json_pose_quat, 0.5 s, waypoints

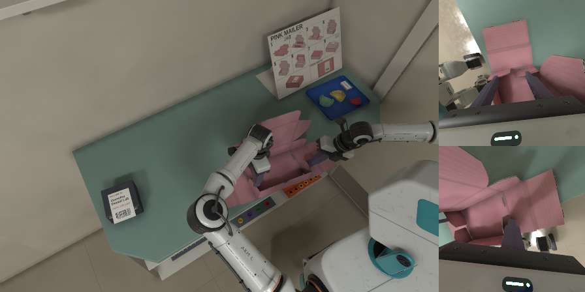R 456 -134 897, 20 33 -92, -45 -80 -39, 0. L 493 108 928, -1 -1 -100, 100 -7 0, 77. Base. Camera 102 419 1902, 48 -21 -85, -40 -92 0
{"right": {"position": [0.456, -0.134, 0.897], "rotation": [0.190, -0.948, 0.250, -0.057], "gripper": 0.000}, "left": {"position": [0.493, 0.108, 0.928], "rotation": [0.002, 0.731, 0.682, -0.006], "gripper": 0.077}, "base": [0.000, 0.000, 0.000]}

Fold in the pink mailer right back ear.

{"right": {"position": [0.523, -0.207, 0.897], "rotation": [0.250, -0.954, 0.123, -0.107]}, "left": {"position": [0.494, 0.111, 0.916], "rotation": [-0.001, 0.729, 0.684, -0.005]}}
